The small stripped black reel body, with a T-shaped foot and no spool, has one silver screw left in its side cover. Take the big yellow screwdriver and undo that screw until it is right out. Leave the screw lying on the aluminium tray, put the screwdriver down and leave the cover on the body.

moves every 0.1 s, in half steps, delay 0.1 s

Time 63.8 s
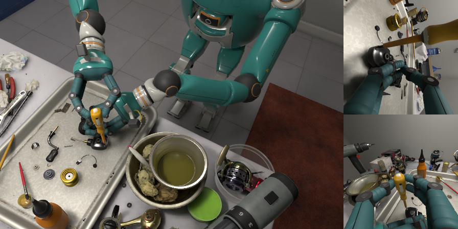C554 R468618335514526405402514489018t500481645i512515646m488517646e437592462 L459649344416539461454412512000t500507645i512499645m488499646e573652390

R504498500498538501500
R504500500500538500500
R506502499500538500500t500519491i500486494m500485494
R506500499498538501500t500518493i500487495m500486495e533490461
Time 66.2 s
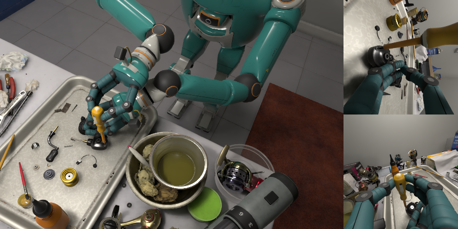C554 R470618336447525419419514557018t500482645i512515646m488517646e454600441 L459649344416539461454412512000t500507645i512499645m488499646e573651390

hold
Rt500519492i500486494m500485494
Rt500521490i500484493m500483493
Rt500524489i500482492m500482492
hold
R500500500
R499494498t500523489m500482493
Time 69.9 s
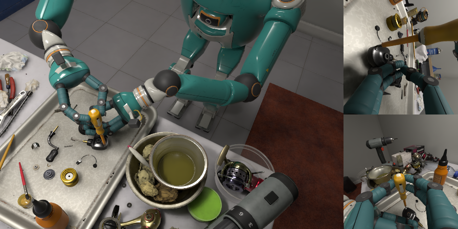C554 R466619334560525424420514441017t500482645i512515645m488516646e448586451 L459649344416539461454412512000t500507645i512499645m488499646e573651390

hold
R500502500t500523489i500482492m500482492
Rt500522490i500483493m500483493
Rt500518492i500486494m500485494 Li500499500
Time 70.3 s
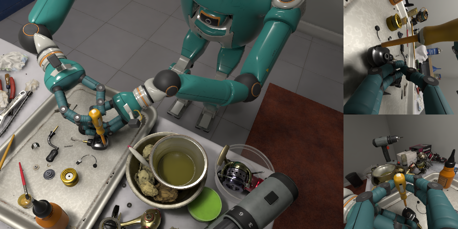C554 R466619334565525429425513436017t500482645i512515646m488517646e451591446 L459649344416539461454412512000t500507645i512499645m488499646e573651390

R499498498t500521491i500484494m500483494 Lt500497499
R499492498
R500490500t500516493i500488495m500487495
R500490500t500516494
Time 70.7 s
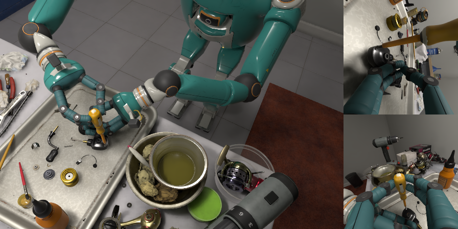C554 R466618334565526429424513436017t500482645i512515646m488517646e451591446 L459649344416539461454412512000t500507645i512499645m488499646e573651390

R499494498i500487495
Li500498501
hold
R500500500
Lt500498499
hold
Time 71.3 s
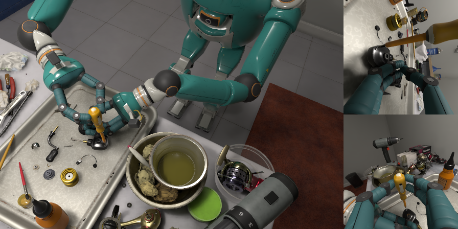C554 R467617334565526429424513436018t500481645i512515646m488517646e451590446 L459649344416539461454412512000t500507645i512499645m488499646e573651390

hold
R504498498501500506500
R509498495503500514500
R511500494504512511500
R506504499502528504500
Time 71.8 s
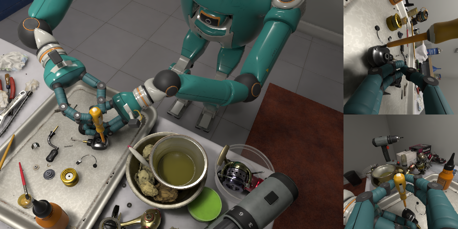C554 R467616334564529429424510436018t500481645i512515646m488517646e452588446 L459649344416539461454412512000t500507645i512499645m488499646e573651390

R502502504500536500500t500518493m500486495
R503502505500536500500t500520491i500485494m500485494
R504502503500536500500t500517493i500487495m500487495
R503500501500536500500
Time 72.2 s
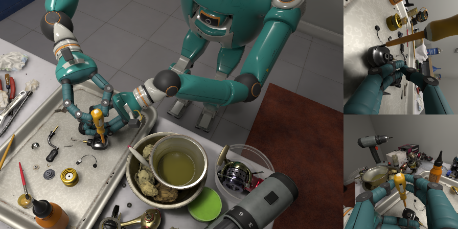C554 R468617334545531416411509456017t500482645i512515646m488517646e448579454 L459649344416539461454412512000t500507645i512499645m488499646e573651390

R503502501501536502500
R505504502503536501500
R505502502502538499500
R503500501500538500500
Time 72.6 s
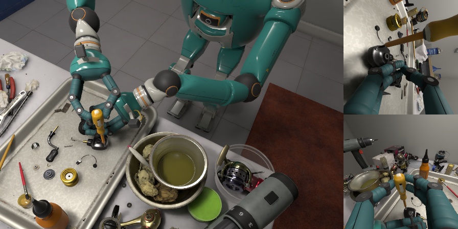C554 R469617334520531407402509482017t500482645i512515646m488517646e443580459 L459649344416539461454412512000t500507645i512499645m488499646e573651390

R502500499498536501500
R504500498498536501500
R506500499500538500500e525500470
R506500499500538500500t500518493m500486495
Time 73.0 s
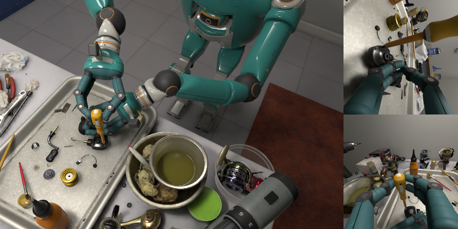C554 R469617334494531405401509509017t500482645i512515646m488517646e442587457 L459649344416539461454412512000t500507645i512499645m488499646e573651390

R506500499500536500500t500520492i500485494m500484494
R504502498500536500500t500516493i500487495m500487495
R505500497501538502500
R507500496501538502500t500517493m500486495
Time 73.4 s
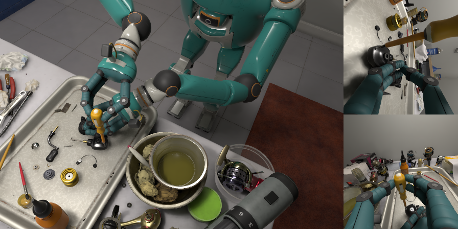C554 R470617334468531410407510536017t500482645i512515646m488517646e449587449 L459649344416539461453412512000t500507645i512499645m488499646e573652390

R506500499500538500500t500520492i500485494m500484494
R506500499500536500500t500516493i500487495m500487495
R505502497500528500500
R504504498500520500500
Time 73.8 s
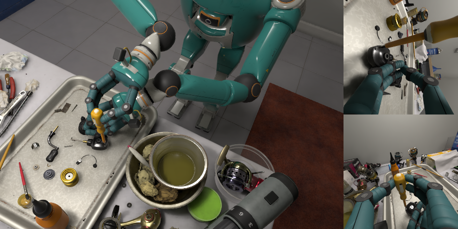C554 R470617334444531423421509561017t500482645i512515646m488517646e461587440 L459649344416539461454412512000t500507645i512499645m488499646e573652390

R500504500500512500500
hold
hold
hold
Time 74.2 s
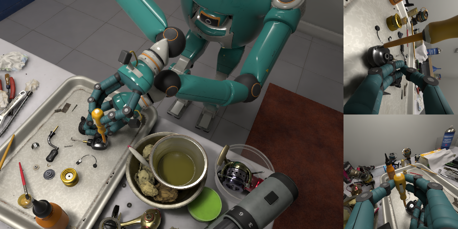C554 R471618334437531429428510568017t500482645i512515646m488517646e466588437 L459649344416539461454412512000t500507645i512499645m488499646e573652390

hold
R497502499
R495502498498500501500
hold
R499504498
R500506500
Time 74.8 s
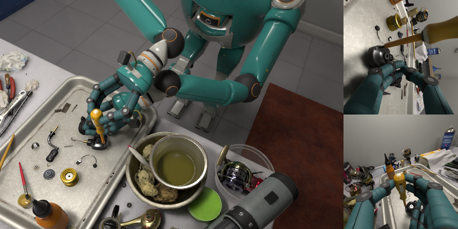C554 R470618334437531429428510568017t500482645i512515646m488517646e465589437 L459649344416539461454412512000t500507645i512499645m488499646e573652390

R500506500
R500506500
R499508498t500519492i500486494m500485494
Rt500521491i500484493m500483493e501496502
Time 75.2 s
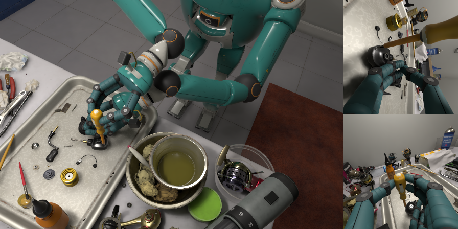C554 R470618334437530429428510568017t500482645i512515646m488517646e465589437 L459649344416539461454412512000t500507645i512499645m488499646e573652390

Rt500523489i500482492m500481492
Rm500482492
hold
hold
R499500498504500498500
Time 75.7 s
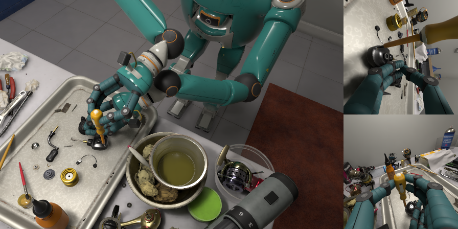C554 R470618334437530428428510568017t500482645i512515646m488516646e466588437 L459649344416539461454412512000t500507645i512499645m488499646e573651390

R498494496507500496500
hold
R499496498t500518493i500486495m500486495
R499502498t500516494i500488495m500487495
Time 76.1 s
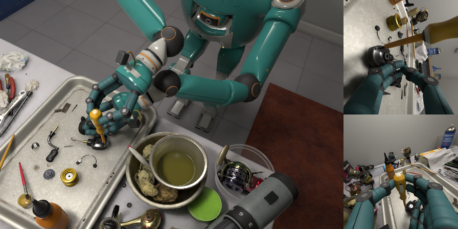C554 R470618334438533429428509568017t500482645i512515646m488516646e466587437 L459649344416539461454412512000t500507645i512499645m488499646e573651390

R499504498
R500508500
R500508500
hold
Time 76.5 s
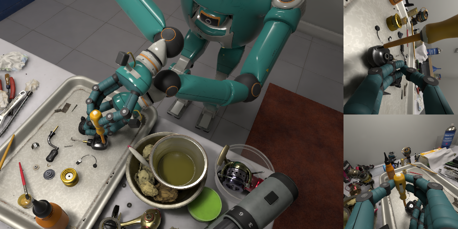C554 R470618334438533429428509568017t500481645i512515646m488516646e466588437 L459649344416539461454412512000t500507645i512499645m488499646e573651390

R499508498t500519492i500486494m500485494
Rt500521490i500484493m500484493
Rt500524489i500482492m500482492
hold
Rt500523489
R500508500502496499500
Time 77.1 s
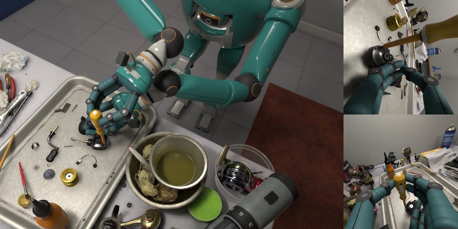C554 R470618334437533429428510568017t500482645i512515646m488516646e466588437 L459649344416539461454412512000t500507645i512499645m488499646e573651390

R497508499502484499500
R494508501500470500500
R492508502500462500500
R494508501502460499500
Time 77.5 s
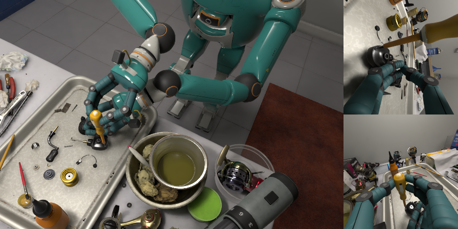C554 R470618334449533421418510557017t500482645i512515645m488516646e460587440 L459649344416539461454412512000t500507645i512499645m488499646e573651390

R495508498502460499500
R493508499502458499500
R493508499502458499500
R494508501502460499500e466496537
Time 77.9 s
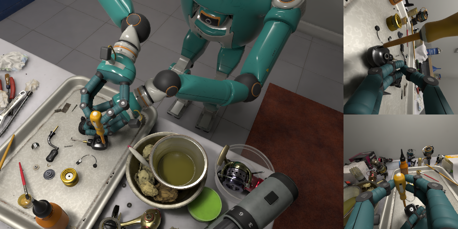C554 R469618334475533409405509530017t500482645i512515645m488516646e448588449 L459649344416539461454412512000t500507645i512499645m488499646e573651390

R495508498502460499500
R495508498502460499500
R493510499502460499500 Li500499500
R495510498500458500500
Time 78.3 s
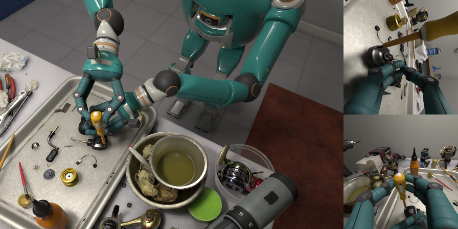C554 R469618333502533406400510501017t500482645i512515645m488516646e442587457 L459649344416539461454412512000t500507645i512499645m488499646e573651390

R495510498500460500500
R494508497500462500500e543438483
R492508498500462500500e544458476 Lt500497499
R493506499503460501500e534490470
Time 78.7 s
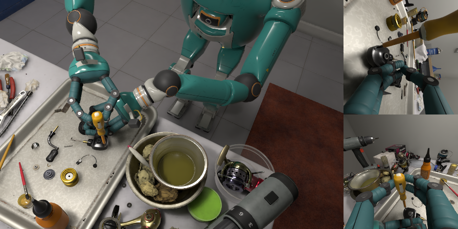C554 R469618333529532410404509472017t500482645i512515645m488516645e446577457 L459649344416539461454412512000t500507645i512499645m488499646e573651390

R495506498503460501500
R496506497503460501500
R496506497500462500500
R498506496500464500500
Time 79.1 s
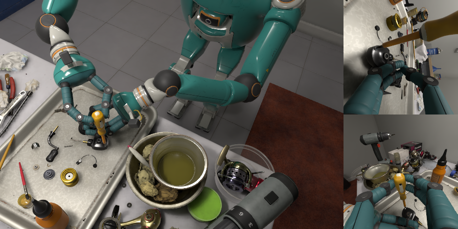C554 R468618333554533423417510446017t500482645i512515645m488516645e452579450 L459649344416539461454412512000t500507645i512499645m488499646e573652390

R499506498501474502500
hold
R500508500
hold
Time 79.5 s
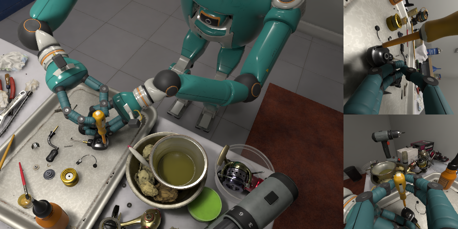C554 R469618333565533431425509434017t500482645i512515645m488516645e456589442 L459649344416539461454412512000t500507645i512499645m488499646e573652390

hold
R500502500
R503494501
R503488501i500483493m500483493 L500504500
R500484500t500517493i500488495m500488495 L502496499t500498499
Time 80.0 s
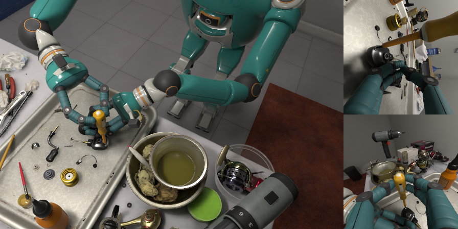C554 R469618333565534431425509434017t500482645i512515645m488516646e456588443 L459649344416539461454412512000t500507645i512499645m488499646e573652390

R500488500t500516494i500488496m500488496 L499492498500490500500
R500492500 L497490495497474499500
L493488499497470499500e487478493
L494490501498472501500e510434456
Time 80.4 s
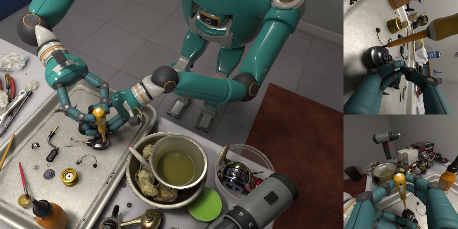C554 R469615333565534431425509434018t500482645i512515646m488517646e457586443 L459648343420539454452413508000t500507645i512498646m488498646e571652392

L500498496498474501500e518400442
L502504492501472502500t500498500e504382452
L504504486503468501500e482392476
L504506486502474499500e475434496
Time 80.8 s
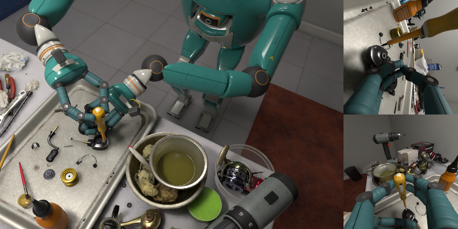C554 R469615333565534431425509434018t500482645i512515646m488517646e457586443 L458647342431538438452412500000t500507645i512498646m488498646e572633382

L502508495502488499500t500498499i500501500e485476501
L500510500e496498502
R499500498 L501508502500500500500e500502500
R496502497 L499504503500506500500
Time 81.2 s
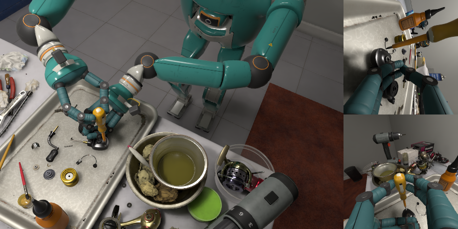C554 R469615333565534432425509434018t500482645i512515646m488517646e457586443 L459648340439539431452413493000t500506645i512498646m488498646e569624382

R496504497 L501504502500516500500
R495500498500502500500 L501504502500524500500
R494500497500504500500 L502502504500528500500
R494500497 L502502504502530499500
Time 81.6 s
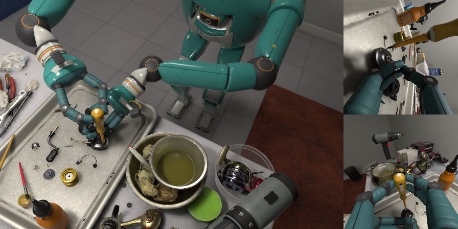C554 R468615333564534431425509435018t500482645i512515646m488517646e457587442 L459649341433538437452413498000t500507645i512499646m488498646e573624380

R494502497500502500500 L501502502502530499500
R494500497 L501502502500526500500
R494500497500502500500 L501502502500518500500
L502502499500512500500
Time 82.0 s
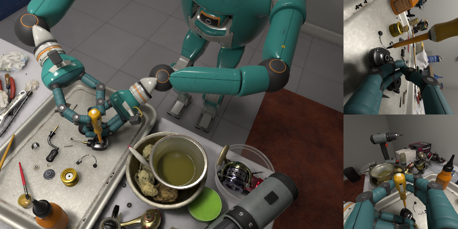C554 R467615332563533430424509436018t500482645i512515646m488517646e457588442 L459649342421539453452413508000t500507645i512499646m488498646e579622376

R500504500 L500504500
R500504500
hold
hold
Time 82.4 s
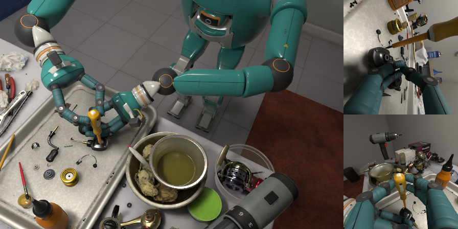C554 R466616332563534430423509436018t500482645i512515646m488517646e457588442 L459649343419539457452413511000t500507645i512499646m488498646e581621376

hold
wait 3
L501496497500496500500
L501492497500490500500
L496492497501478502500
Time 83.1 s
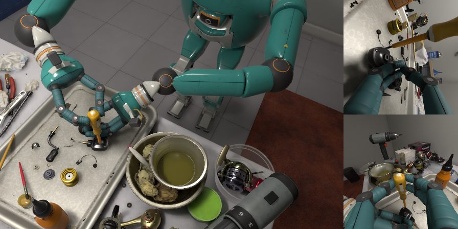C554 R466616332563534430423509436018t500482645i512515646m488517646e457588442 L459649342419539456452413510000t500507645i512498646m488498646e581621376

L496496497501468502500e467512514
L495500496498464501500
L497502495498464501500
L499506498500474500500
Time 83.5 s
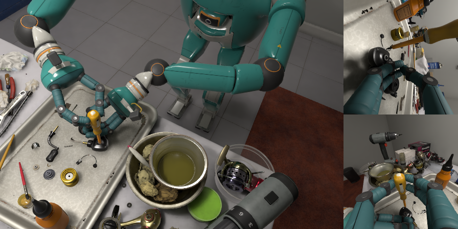C554 R466616332563534430423509436018t500482645i512515646m488517646e457588442 L459648341430539440451413500000t500507645i512498646m488498646e574623379

L499506498500486500500
L499506498500494500500
L500508500
L500508500
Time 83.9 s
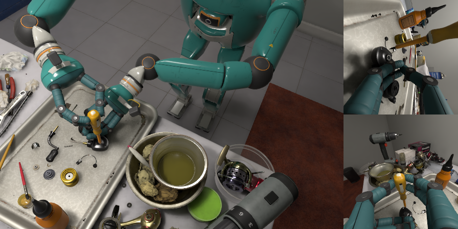C554 R466616332563534430423509436018t500482645i512515646m488517646e457588442 L459649340438539432452413494000t500507645i512498646m488498646e570625381

hold
hold
L500508500500506500500
L501506502500512500500
L502506504500520500500
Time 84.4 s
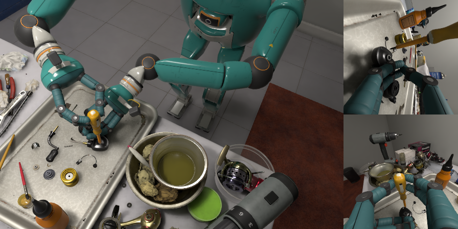C554 R466616332563534430423509436018t500482645i512515646m488517646e457588442 L459649341437539433451413495000t500507645i512499646m488498646e570625381

L502506504498526501500
L502506504500528500500
L502506504500528500500
L502506504500526500500
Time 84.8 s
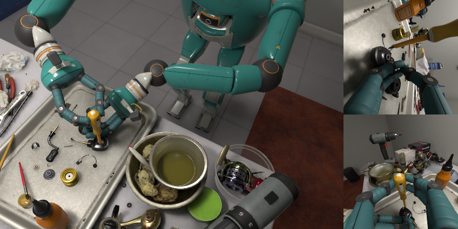C554 R466616332563534430423509436018t500482645i512515646m488517646e457588442 L459649342427539444451413503000t500507645i512499646m488498646e576624378

L503506501500522500500
L502506499500514500500
L502506499500508500500
Le504492498
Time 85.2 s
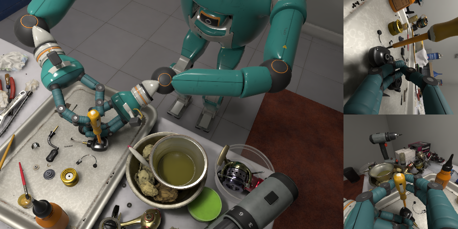C554 R466616332563534430423509436018t500482645i512515646m488517646e457588442 L459649342419539455452413510000t500507645i512499646m488498646e580622376

hold
hold
hold
Ri500487495 L502500499
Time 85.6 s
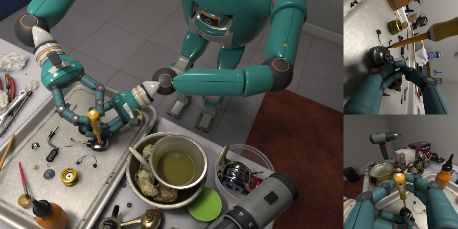C554 R466616332563534430423509436018t500482645i512515646m488517646e457588442 L459649343419539456452413511000t500507645i512499646m488498646e581621376

L502496499497500499500
L501496497489500497500
L500498496485500494500
L501502497489502497500
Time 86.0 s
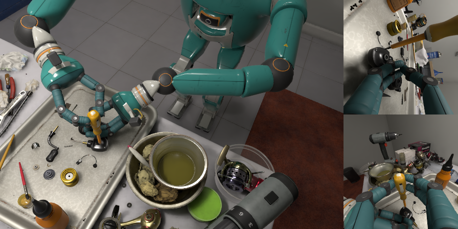C554 R466616332563534430423509436018t500482645i512515646m488517646e457588442 L459649342419538455451414514000t500507645i512498646m488498646e581621376

L500506500
L500508500500500500500
L500510500
hold
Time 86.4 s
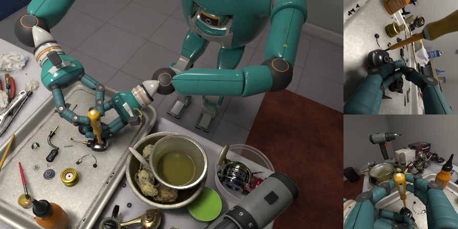C554 R466616332563534430423509436018t500482645i512515646m488517646e457588442 L459649342420537453450415518000t500507645i512499646m488499646e580621376

L500510500
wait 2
R506504499500512500500
R512506500500526500500
R514504504500530500500t500517493i500485494m500486495
R508504502500534500500t500520491i500484493m500485494 Li500499500
